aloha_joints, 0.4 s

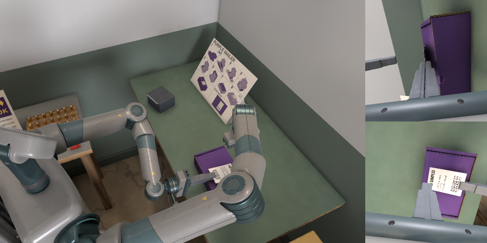R joints 118 30 -120 81 -68 77 -26, 711 -231 183, 7 -2 -100, -93 35 -8, 0. L joints 81 -2 -112 112 -6 -95 17, 609 -189 91, 93 -34 -17, -16 6 -99, 0. Torso joints 608. Base. Camera 109 -580 1118, 44 51 -74, 75 -66 -1
[1.406, -0.028, -1.960, 1.958, -0.111, -1.658, 0.302, 0.00, 2.057, 0.516, -2.098, 1.411, -1.182, 1.352, -0.460, 0.00, 0.608, 0.000, 0.000, 0.000]

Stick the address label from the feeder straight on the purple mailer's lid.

[1.407, -0.026, -1.965, 1.961, -0.111, -1.657, 0.307, 0.00, 2.057, 0.516, -2.097, 1.410, -1.181, 1.353, -0.462, 0.00, 0.608, 0.000, 0.000, 0.000]
